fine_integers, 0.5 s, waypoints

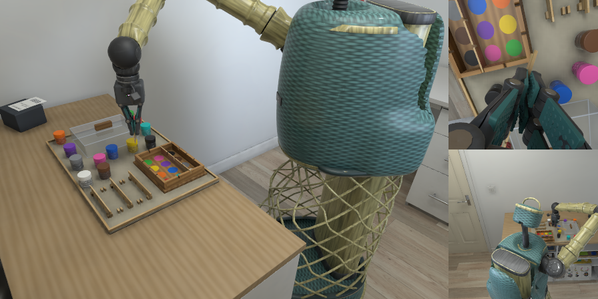R 667 52 132, 1 0 -100, 100 5 1, 2. Base. Camera 494 992 623, -10 -84 -53, -99 11 2
66666,5225,13181,21548,22749,44,222,0,0,0

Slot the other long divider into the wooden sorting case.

58120,13887,10256,16388,27203,358,0,0,1,-1
